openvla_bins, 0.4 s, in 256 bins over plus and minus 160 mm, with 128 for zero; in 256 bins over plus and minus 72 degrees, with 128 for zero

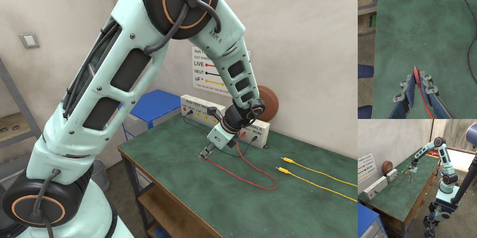R 98 136 681, -32 63 71, 63 -42 66, 13. Base. Camera 558, -7 -86 -50

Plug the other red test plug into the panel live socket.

98 89 200 131 168 151 0 128 128 128
